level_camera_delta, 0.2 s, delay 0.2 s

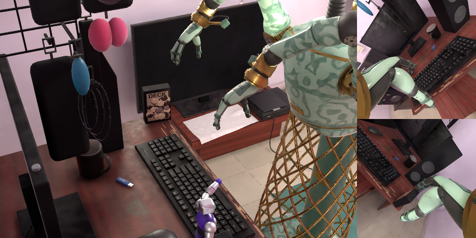R 27 626 1245, -1 100 0, -86 -1 -52, 72, tips 13 -3 104, 18 81 105, 3 82 105. L 141 641 914, 0 100 0, 90 0 44, 81, tips 13 10 103, 18 -89 104, 3 -89 105. Camera 861, 0 57 82, 100 1 0

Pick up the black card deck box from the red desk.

R473497496502466505476t500519500i500488501m500492500 L499500500
